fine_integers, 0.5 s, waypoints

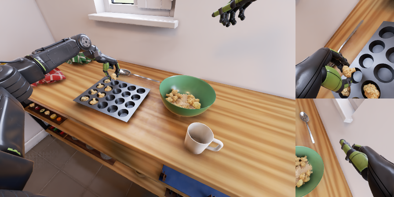R 623 -136 334, 0 -1 -100, 87 49 -1, 0, tips 64 96 80, 23 81 105, 5 84 111, -13 78 105, -32 69 91. L 626 367 71, 0 1 -100, -85 53 1, 22, tips 15 -27 124, 24 -68 126, 6 -59 124, -11 -43 56, -22 -42 51. Base. Head 15 42. Camera 104 24 436, 72 19 -67, 26 -97 0
62254,-13578,33427,-15818,-27139,136,0,6433,9599,7993,2290,8066,10515,513,8424,11074,-1298,7842,10528,-3194,6891,9085,62642,36711,7062,15253,-27461,-125,2198,1512,-2655,12390,2441,-6767,12585,573,-5940,12444,-1058,-4286,5558,-2213,-4171,5099,0,0,0,2613,7337

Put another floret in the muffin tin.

62233,-13689,33437,-15965,-27125,2,0,6434,9515,7929,2288,8078,10519,509,8438,11078,-1296,7855,10533,-3193,6902,9089,62670,36858,6812,15274,-27481,-132,746,1606,-3712,12122,2313,-5992,12391,573,-5713,12347,-986,-4239,5586,-2147,-4097,5128,3,-80,2,2588,7336
